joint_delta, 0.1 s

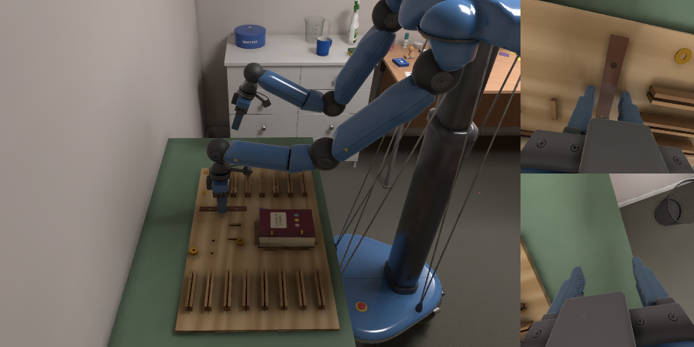R joints 8 18 98 0 -98 0, 593 -288 112, 31 -4 -95, -14 -99 0, 70. L joints -10 36 57 0 -93 10, 633 120 35, 0 0 -100, 0 -100 0, 36. Torso joints 688. Base. Camera 525 1143 973, -1 -79 -62, -100 2 0

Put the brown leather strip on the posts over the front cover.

R500500499500501500500 L500502480500519500500 B500500500
